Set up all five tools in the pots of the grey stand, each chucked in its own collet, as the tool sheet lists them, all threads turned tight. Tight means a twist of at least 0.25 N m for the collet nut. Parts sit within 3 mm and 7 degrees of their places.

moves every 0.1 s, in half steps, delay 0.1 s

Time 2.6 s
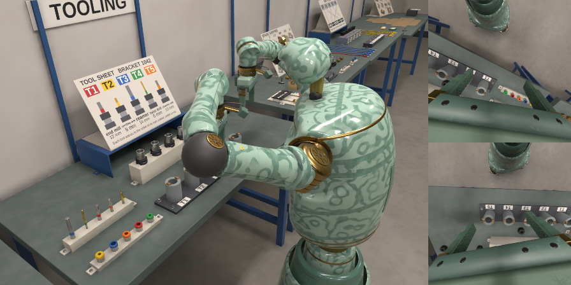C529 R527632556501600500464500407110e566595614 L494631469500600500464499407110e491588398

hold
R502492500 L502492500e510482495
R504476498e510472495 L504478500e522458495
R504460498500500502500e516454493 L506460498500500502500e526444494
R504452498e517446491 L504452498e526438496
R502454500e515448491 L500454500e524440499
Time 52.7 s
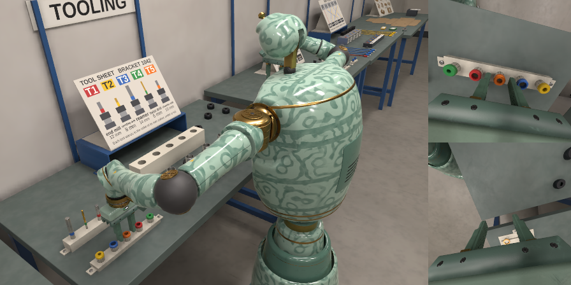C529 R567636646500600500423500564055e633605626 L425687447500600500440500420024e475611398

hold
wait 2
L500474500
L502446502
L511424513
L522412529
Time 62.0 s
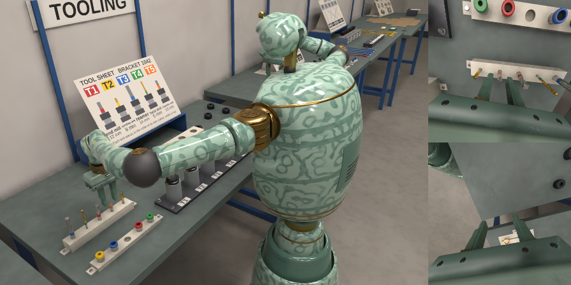C529 R567636646500600500423500563055e633605626 L406678476500600500433500426028e453610423

L502502500
hold
L500500500500500500472
L500498498
hold
hold
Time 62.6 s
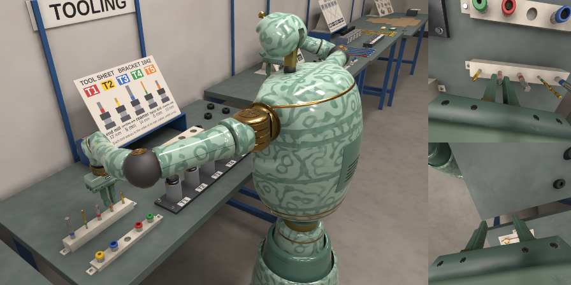C529 R567636646500600500423500564055e633605626 L406679476500600500433500426009e453611423

hold
hold
L500474500
L502446502
L506424506
L515414513
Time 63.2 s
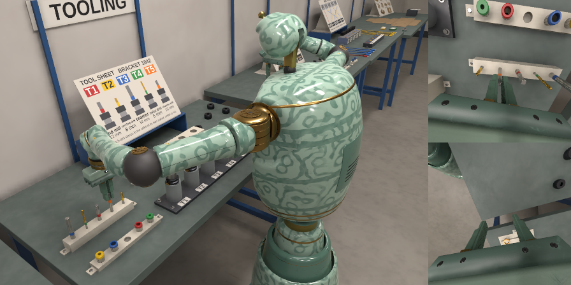C529 R567636646500600500423500564055e633605626 L406671477500600500433500426009e454609422

L536420532
L557436553e495472510
L572454566
L578466573
L581474575
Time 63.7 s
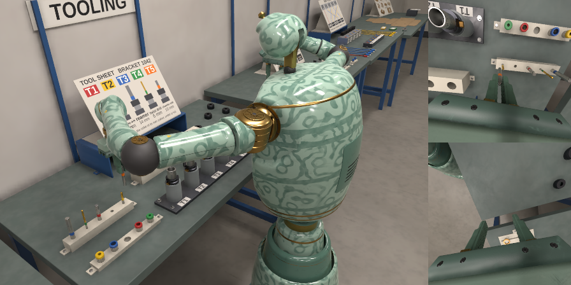C529 R567636646500600500423500564055e633605626 L419654490499600500433499426009e453603424

L580480573
L583482575
L583482575
L583484575500500496500
L582486573
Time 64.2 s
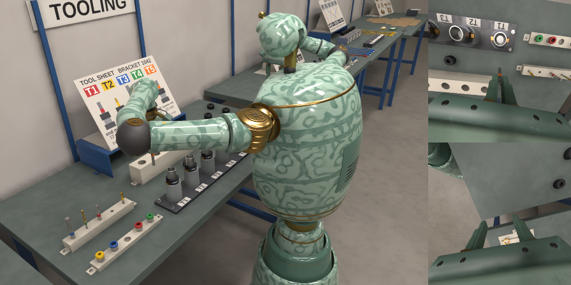C529 R567636646500600500423500564055e633605626 L441648511499600499433499426009e448597436

L583486575
L583486575
L581488575
L580488573
L583488575
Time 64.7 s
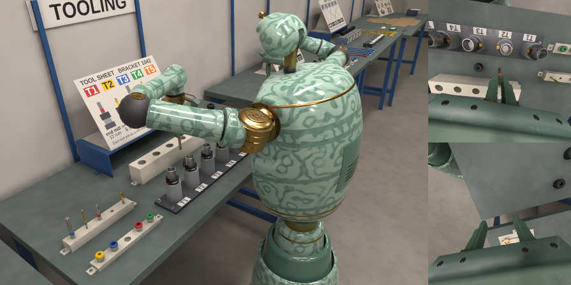C529 R567636646500600500423500564055e633605626 L465644534499600499433499426009e445587464

L583488577
L581490575
L581490575502500498500
L581490575
L583490575
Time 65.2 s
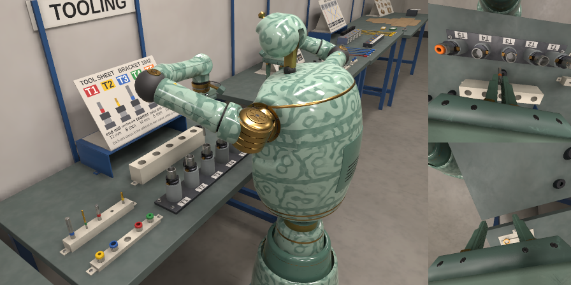C529 R567636646500600500423500564055e633605626 L485642553500600499433499426009e451581486

L583490575
L581492577
L581496577e563502580
L576500572e565508574
L557508555e551514557
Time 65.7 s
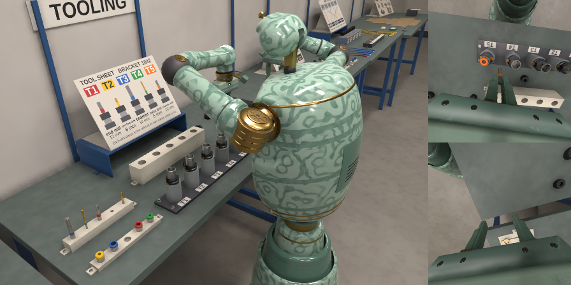C529 R567636646500600500423500564055e633605626 L507640574500600499433499426009e468578511

L538514536
L519510517
L506504506
hold
hold
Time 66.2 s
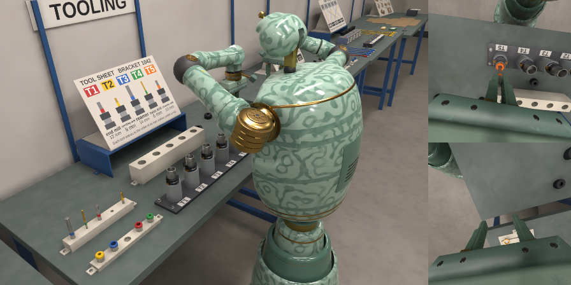C529 R567636646500600500423500563055e633605626 L514642581500600500433500426009e476581520

L500506496
L502514494500500498500
L502518496
L500520498
L502530500
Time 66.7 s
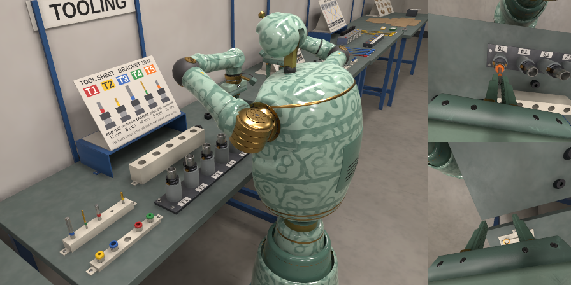C529 R567636646500600500423500564055e633605626 L515646580501600500433500426009e475583520

L502538500
L502530498
L502520498
hold
hold
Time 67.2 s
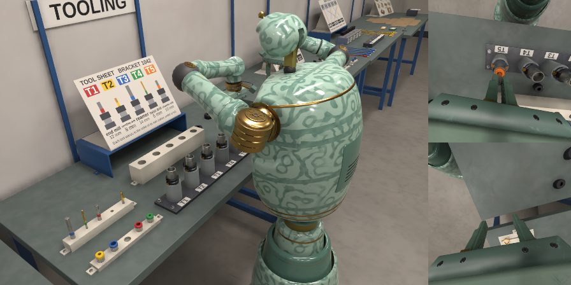C529 R567636646500600500423500564055e633605626 L515653580500600500433500426009e474587521

hold
L500502498500500500519
hold
hold
hold
L500484500
